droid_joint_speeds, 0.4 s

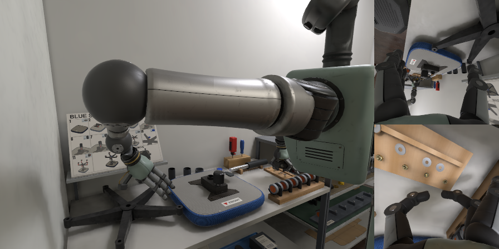R joints 88 82 -119 87 -62 3 -87, 374 -585 51, -6 2 -100, -100 -5 6, 21, tips 0 -22 129, 23 102 129, 0 16 131, -23 102 129. L joints 109 67 -122 101 -51 29 -42, 523 289 224, 7 -54 -84, 99 13 0, 126, tips 0 76 145, 23 -74 147, 0 -74 147, -23 -74 147. Torso joints 630. Base. Camera -57 690 568, 69 -70 -17, -71 -70 -2

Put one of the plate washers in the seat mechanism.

[-0.10, 0.02, -0.01, -0.23, 0.11, 0.10, -0.01, 0.90, 0.000, 0.005, -0.002, 0.000, -0.004, 0.002, 0.000, -0.006, -0.004, 0.000, -0.004, 0.004, 0.00, 0.00, 0.00, 0.00, 0.00, 0.00, 0.00, 0.00, 0.000, 0.000, 0.000, 0.000, 0.000, 0.000, 0.000, 0.000, 0.000, 0.000, 0.000, 0.000, 0.000, 0.000, 0.000, 0.000]
